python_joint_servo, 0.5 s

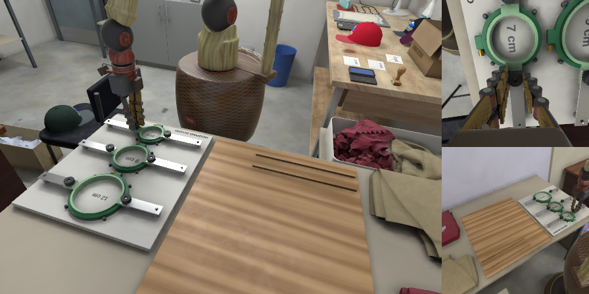R joints 5 2 42 112 0 23 -113, 433 -34 61, 1 0 -100, 95 32 0, 22. Torso joints 214. Base. Camera 832 615 559, -62 -45 -64, -61 79 4
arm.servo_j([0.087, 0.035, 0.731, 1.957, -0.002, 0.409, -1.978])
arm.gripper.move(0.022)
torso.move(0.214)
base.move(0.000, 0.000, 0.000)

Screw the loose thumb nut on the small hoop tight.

arm.servo_j([0.093, 0.035, 0.730, 1.956, 0.011, 0.414, -1.454])
arm.gripper.move(0.012)
